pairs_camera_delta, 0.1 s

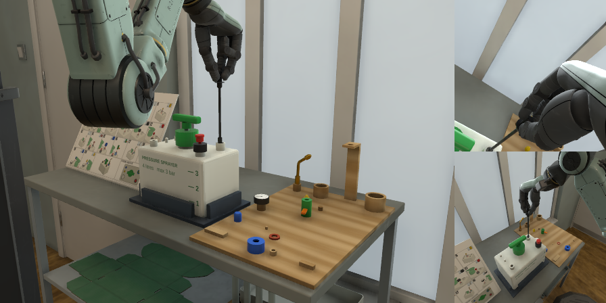R -21 -185 927, 6 94 33, 66 -29 69, 1, tips 19 47 148, 30 69 150, 7 65 149, -13 51 68. Base. Camera 385, -1 -97 -24

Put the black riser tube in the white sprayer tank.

position x=+0 y=+7 z=+2 rotation rx=-0.1 ry=+0.0 rz=+0.0 grip=-1 thumb thumb_x=+1 thumb_y=+6 thumb_z=-2 index index_x=-1 index_y=-4 index_z=-2 middle middle_x=+0 middle_y=-2 middle_z=-1 ring ring_x=+0 ring_y=-1 ring_z=+0 | base forward=+0 left=+0 turn_left=+0.0
